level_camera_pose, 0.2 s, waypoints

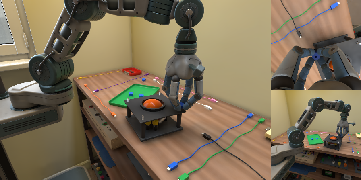R 137 243 462, 0 100 0, -76 0 64, 18, tips 0 -17 157, 18 0 158, 0 20 158, -19 0 157. Base. Camera 345, -1 38 92, 100 3 0
R534561366500600500424500564018t500500500i500500500m500500500r500500500 B500500500

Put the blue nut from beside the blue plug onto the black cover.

R534562365500600500424500564003t500510495i484500492m500483492r514500493
